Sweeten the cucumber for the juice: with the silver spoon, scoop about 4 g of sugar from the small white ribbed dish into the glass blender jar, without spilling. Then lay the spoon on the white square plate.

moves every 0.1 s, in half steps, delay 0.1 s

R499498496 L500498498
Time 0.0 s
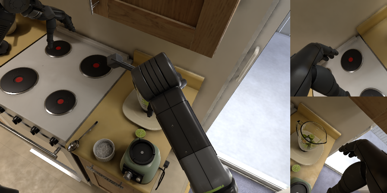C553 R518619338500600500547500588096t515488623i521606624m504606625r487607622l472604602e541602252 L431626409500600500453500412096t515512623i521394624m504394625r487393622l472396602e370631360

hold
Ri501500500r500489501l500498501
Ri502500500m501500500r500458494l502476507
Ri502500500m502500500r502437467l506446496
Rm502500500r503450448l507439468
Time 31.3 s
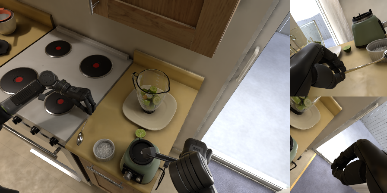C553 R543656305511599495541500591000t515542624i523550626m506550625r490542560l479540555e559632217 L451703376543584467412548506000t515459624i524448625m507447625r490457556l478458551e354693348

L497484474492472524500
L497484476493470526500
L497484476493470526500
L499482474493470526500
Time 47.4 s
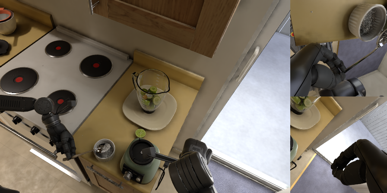C553 R543656305511599495541500591000t515542624i523550626m506550625r490542560l479540555e559632217 L439704326536505407476404486000t516460624i524447625m506449625r490457556l478458551e340658353

L498500498500500492500
L496502499500498488500
L496504501499496484500
L498506500496496480500
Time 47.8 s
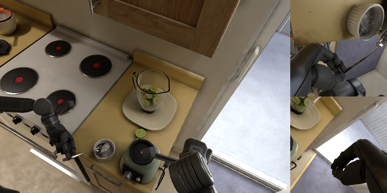C553 R543656305511599495541500591000t515542624i523550626m506550625r490542560l479540555e559632217 L439705326537502407471405486000t516460624i524447625m506449625r490457556l478458551e339659352

L498504498496498480500
L500504498498498480500
L500504498499498482500
L500504500499498486500
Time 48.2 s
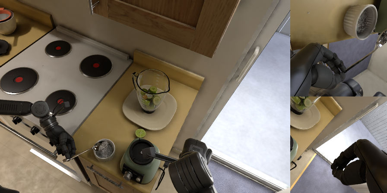C553 R542656305511599495541500591000t515542624i523550626m506550625r490542560l479540555e559632217 L439706325538496408458410487000t516460624i524447625m506449625r490457556l478458551e336662349

L500500500498498490500
L500500500499498494500
hold
hold
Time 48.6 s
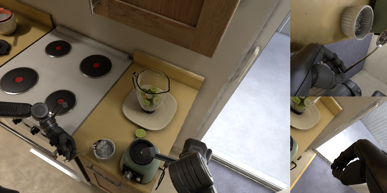C553 R542656305511599495541500591000t515542624i523550626m506550625r490542560l479540555e559632217 L439706325539493408453413487000t516460624i524447625m506449625r490457556l478458551e335664348

hold
hold
hold
hold
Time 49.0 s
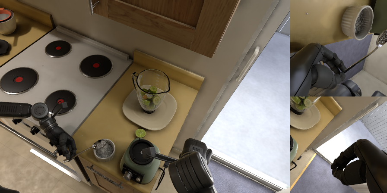C553 R542656305511599495541500591000t515542624i523550626m506550625r490542560l479540555e559632217 L439706325539492408453413487000t516460624i524447625m506449625r490457556l478458551e335664348

hold
hold
L507492503500498500500
L514482508
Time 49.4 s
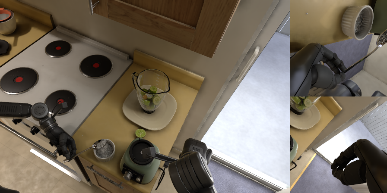C553 R542656305511599495541500591000t515542624i523550626m506550625r490542560l479540555e559632217 L439706325539492408453413487000t516460624i524447625m506449625r490457556l478458551e335664348

L526468517498494502500
L537458525499490504500e521478516
L551448531499488504500
L555442534499486504500
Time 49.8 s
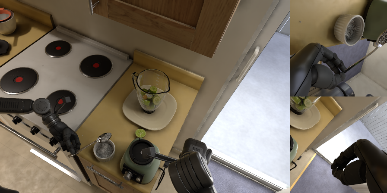C553 R542656305511599495541500591000t515542624i523550626m506550625r490542560l479540555e559632217 L445700330544493410456412485000t516460624i524447625m506449625r490457556l478458551e337662350

L558438536499484504500
L558436536499484504500
L558436536497486505500
L560436537497486505500
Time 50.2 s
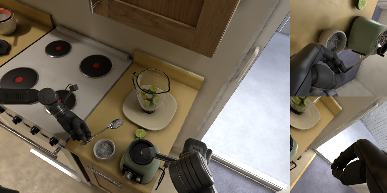C553 R543656305511599495541500591000t515542624i523550626m506550625r490542560l479540555e559632217 L457687337553493416460410482000t516460624i524447625m506449625r490457556l478458551e344657355

L560438537497486505500
L560440537498486502500e546464518
L561442539497486505500
L561446539495486505500e550476515
